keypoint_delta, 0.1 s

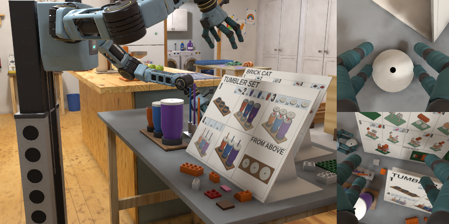R 192 9 1158, 47 80 38, 62 0 -78, 84, tips 19 -50 131, 19 51 131, -19 50 131, -19 -50 131. L 198 357 1459, 58 77 -29, -44 -1 -90, 54, tips 18 36 131, 19 -34 131, -19 -37 131, -19 38 131. Base. Camera 386, 0 21 98, 100 1 0

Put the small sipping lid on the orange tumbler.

R500500500498500504503500497t500500500i500500500m500501500r500499500 L500500500524501549477500452t500476494i500534488m500538488r500462488 B500500500
